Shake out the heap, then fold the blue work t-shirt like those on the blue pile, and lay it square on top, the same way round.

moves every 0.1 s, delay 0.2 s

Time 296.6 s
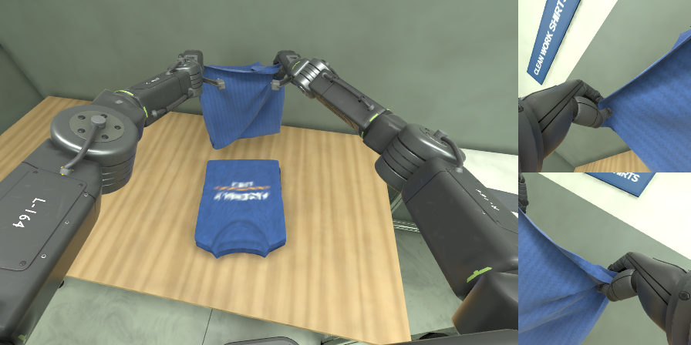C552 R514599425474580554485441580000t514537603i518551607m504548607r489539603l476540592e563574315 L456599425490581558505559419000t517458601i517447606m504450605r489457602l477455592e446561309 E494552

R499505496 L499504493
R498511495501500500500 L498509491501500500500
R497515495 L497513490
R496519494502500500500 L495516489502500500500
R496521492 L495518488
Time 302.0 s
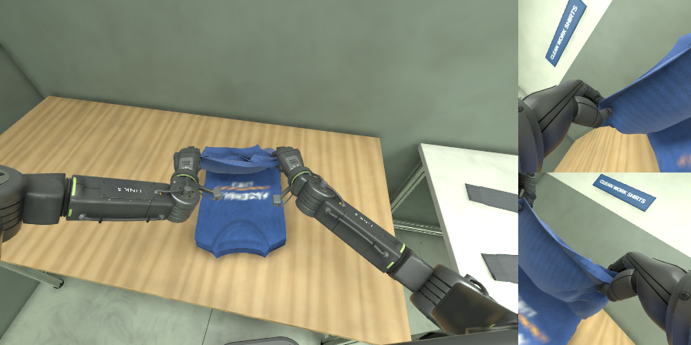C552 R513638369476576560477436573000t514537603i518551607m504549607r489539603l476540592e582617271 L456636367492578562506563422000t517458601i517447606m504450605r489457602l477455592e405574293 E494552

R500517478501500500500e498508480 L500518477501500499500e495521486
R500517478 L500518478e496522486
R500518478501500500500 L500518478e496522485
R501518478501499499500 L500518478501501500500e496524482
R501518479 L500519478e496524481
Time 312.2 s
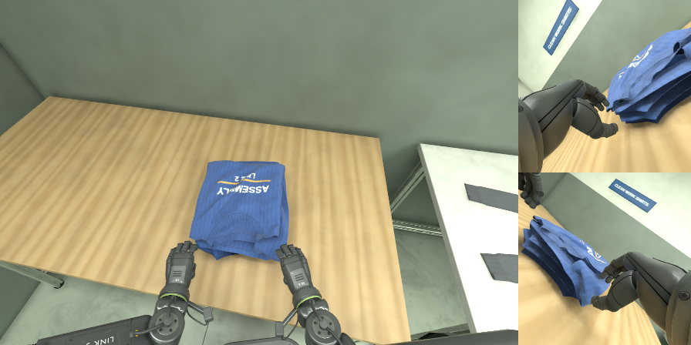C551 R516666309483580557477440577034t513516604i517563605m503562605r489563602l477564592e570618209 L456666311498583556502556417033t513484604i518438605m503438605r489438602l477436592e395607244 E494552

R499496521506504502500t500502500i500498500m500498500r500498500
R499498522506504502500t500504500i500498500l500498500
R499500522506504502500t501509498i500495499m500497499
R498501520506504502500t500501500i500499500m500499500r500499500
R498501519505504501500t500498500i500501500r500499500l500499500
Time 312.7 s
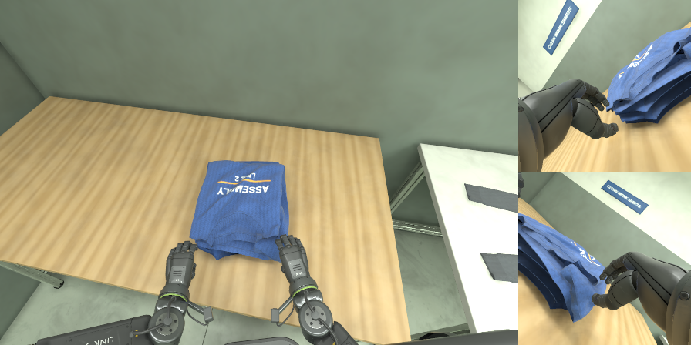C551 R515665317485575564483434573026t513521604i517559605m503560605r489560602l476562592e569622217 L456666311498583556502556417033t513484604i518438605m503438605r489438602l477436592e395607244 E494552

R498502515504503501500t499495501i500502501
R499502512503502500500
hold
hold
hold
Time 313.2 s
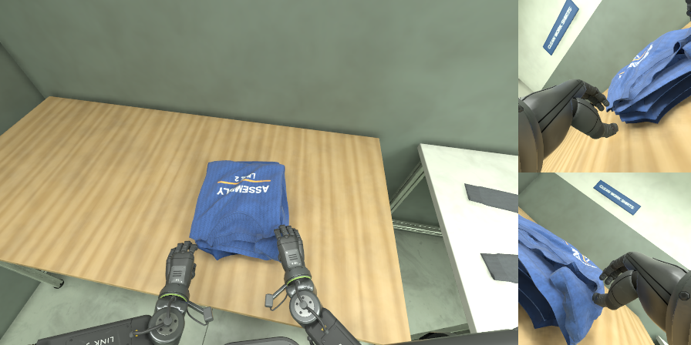C551 R514665324487571570487429570026t513521604i517559606m503559605r489559602l476561592e568625224 L456666311498583556502556417033t513484604i518438605m503438605r489438602l477436592e395607244 E494552

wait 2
R498501501
R495502502e499502506
R493502505e499503510
R493501507e499503512
R495500509e498503511
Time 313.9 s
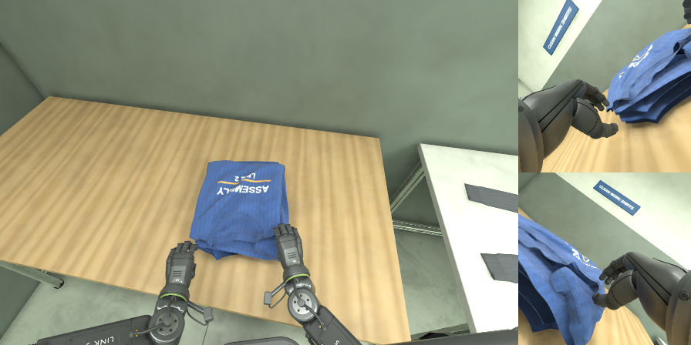C551 R514666325487571570487429569026t513520604i517559606m503559605r489559602l476561592e567625224 L456666311498583556502556417033t513484604i518438605m503438605r489438602l477436592e395607244 E494552

R496500509i500498500r500498500l501498500
R498500509t500501500i500499500m500499500r500499500
R499500508t500503500i500497500m500497500r500498500l500498500
R500499506t500505499i500497499m500499500r500494500l500494500
R501499505t501514496i500491498m500497499r500494500
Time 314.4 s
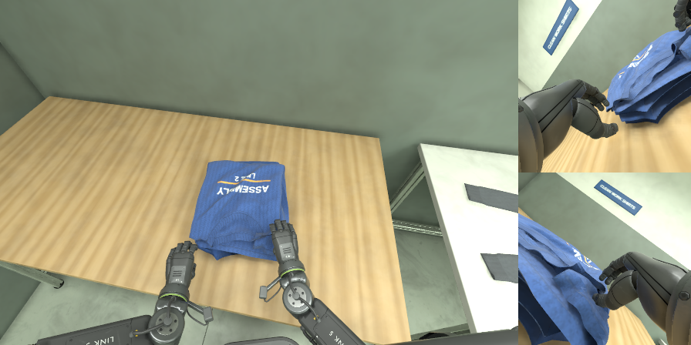C551 R511666329487571570487429569025t512521604i517558606m503559605r489558602l477560592e566626229 L456666311498583556502556417033t513484604i518438605m503438605r489438602l477436592e395607244 E494552

Rt500501500i500498500m500499500r500498500l500498500
Rt501506498i500496499m500497499r500497500l500497500
Rt501511496i500493498m500495499r500497500
Rt502517494i500490497m500494499l500497500
R500500499t502521491i499488496m500493498r500498500l500498499
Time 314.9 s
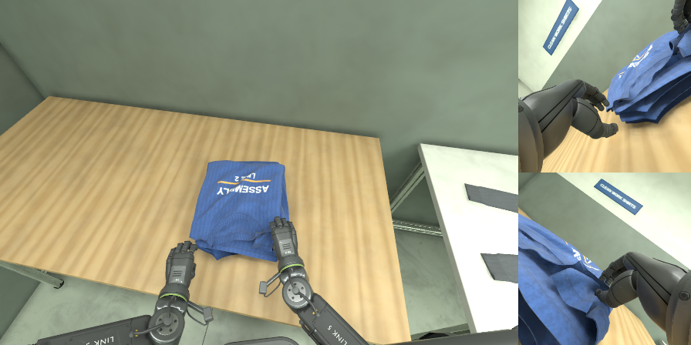C551 R511666331487571570487429569013t513528603i517552605m503556605r489553602l477555592e566626230 L456666311498583556502556417033t513484604i518438605m503438605r489438602l477436592e395607244 E494552

Rt503523488i499485494m501493497r500498500l500497499
Rt504526485i499482492m501492497r500497500l500497500
Rt504524487i500483493r500497500l500497500
Rt504529481i499479490m500490496r500497500
Ri497478490m500489496l500498500
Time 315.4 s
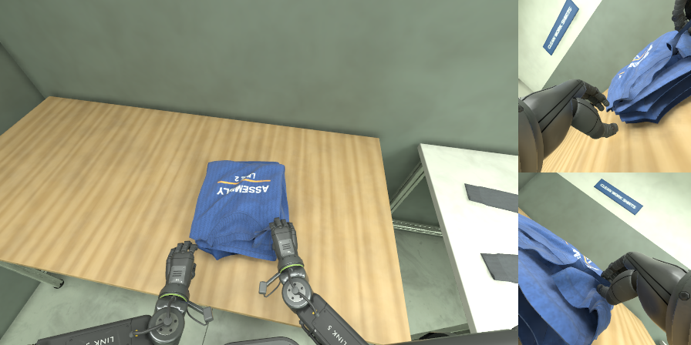C551 R511666331487571570487429569001t515536601i520549605m504551604r489547602l477549592e566626230 L456666311498583556502556417033t513484604i518438605m503438605r489438602l477436592e395607244 E494552

Rt504531479i497477489m500488495r500498500l500498500
Ri499476489
Rt505532478i499475488m501488495r500498500l500498500
Rm501487495r500498500
Rl500498500
Rt505533477i499475487m500487494
R501499498r500499500
R502498497
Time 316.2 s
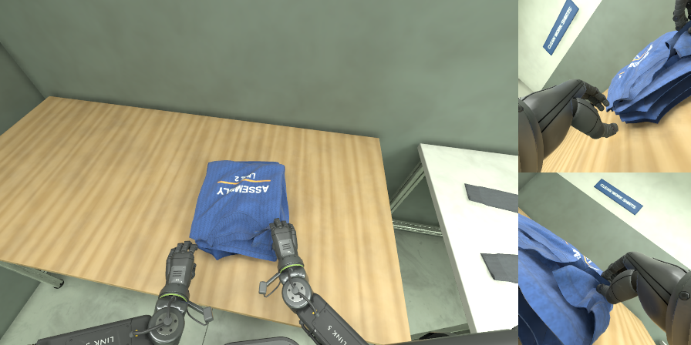C551 R511666331487571570487429569001t514536602i517549605m504550605r489543602l476544592e566626230 L456666311498583556502556417033t513484604i518438605m503438605r489438602l477436592e395607244 E494552

R503497494i499474487m500487494
R504497492
R504497490
R504497489t505534477r500499500l501499500
R505499488
R505499488m501486494
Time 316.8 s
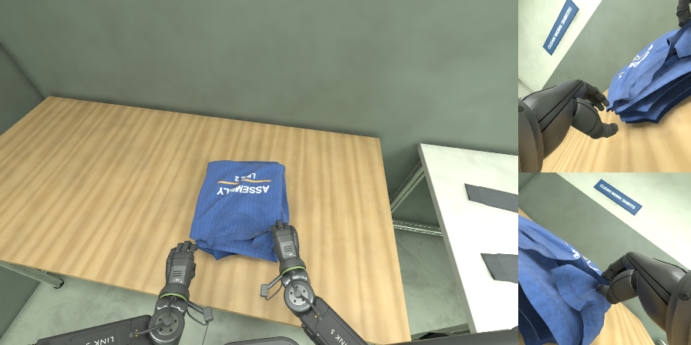C551 R512665328487571570487429569001t514536602i517549606m503549605r489543602l476544592e567626227 L456666311498583556502556417033t513484604i518438605m503438605r489438602l477436592e395607244 E494552

R505500491m501486493
Rt505535476i498473486r500499500
hold
Rl500499500
R500499499m501485493
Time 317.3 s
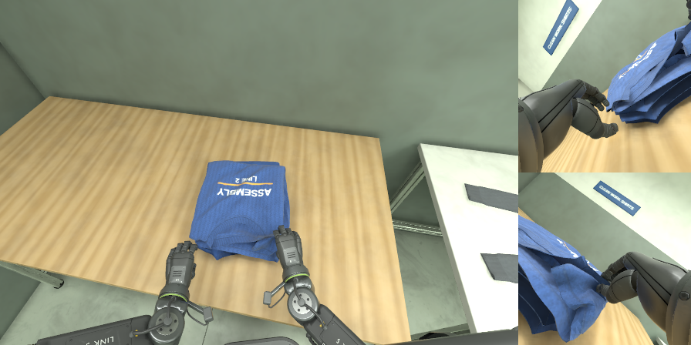C551 R514665325487570570487429569001t514536602i518549606m503550606r489541602l477543592e569625226 L456666311498583556502556417033t513484604i518438605m503438605r489438602l477436592e395607244 E494552

hold
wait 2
R503501497
R505502496
R506504495
R506504495t505535476i497473486
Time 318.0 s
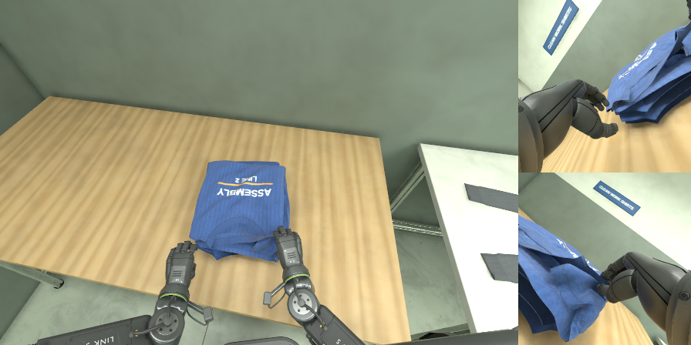C551 R514665325487570570487429569001t514536603i518549606m504550606r489541602l477542592e570625225 L456666311498583556502556417033t513484604i518438605m503438605r489438602l477436592e395607244 E494552

R505503497t503527484i498479490m499488494r500502500l499502500
R503500499t500510496i499491496m499495497r500506500l499505500
R501498502t498492501i499503499m500502499r500509500l499511500
R500496503t499494501i500500499m501500499r500506500l500506500
R500496503t498488501i500506499m500505499r500508500l501507500
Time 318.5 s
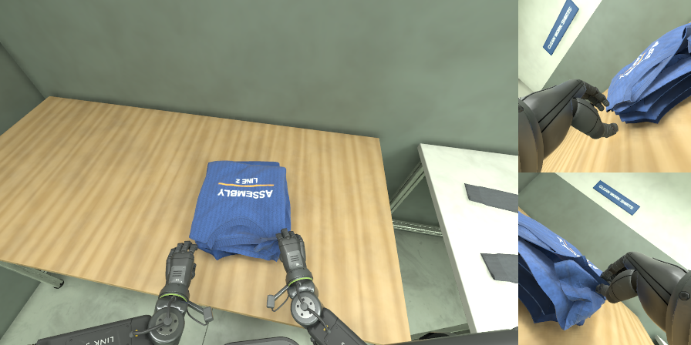C551 R516667324487570570487429569002t514535603i518549606m503550606r489545602l476545592e572624225 L456666311498583556502556417033t513484604i518438605m503438605r489438602l477436592e395607244 E494552

R501496503t499493501i500503500m500503500r500504500
R501496502t500492500i500507500m500507500r500508500l500508500
R501496502t500494500i500506500m500506500r500507500l500508500
Ri500505500m500505500
hold
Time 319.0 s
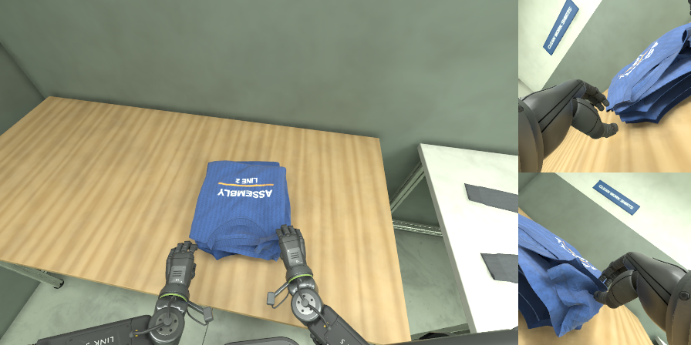C551 R516665325487571570487429569018t512524604i518554605m503554605r489554602l477555592e571624225 L456666311498583556502556417033t513484604i518438605m503438605r489438602l477436592e395607244 E494552

R500499500
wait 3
R502499496t500499500i500502500m500502500r500502500l500502500
R502499492
R502499486m500501500
R501498482
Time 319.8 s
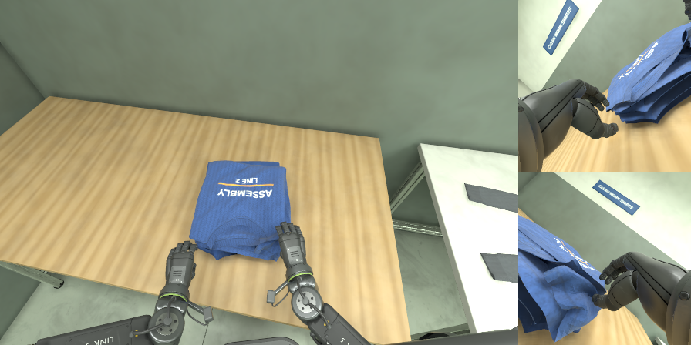C551 R516665325487571570487429569028t512519604i518560605m503560605r489560602l477562592e571624225 L456666311498583556502556417033t513484604i518438605m503438605r489438602l477436592e395607244 E494552

R501498479
R501496477
R501494479
R501490482
R501486486
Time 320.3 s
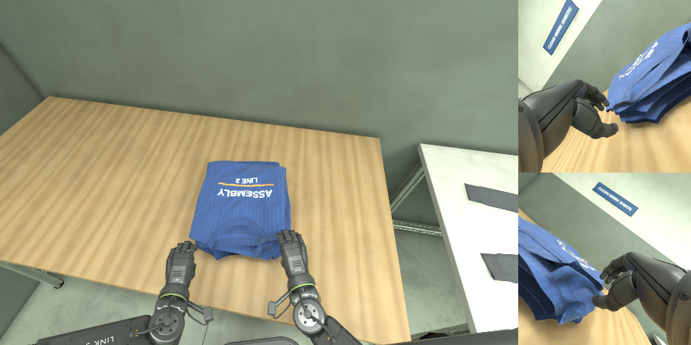C551 R516664318487571570487429569030t512519604i518561605m503561605r489561602l477563592e573622221 L456666311498583556502556417033t513484604i518438605m503438605r489438602l477436592e395607244 E494552

R500483490
R500486494
hold
hold
R501499500
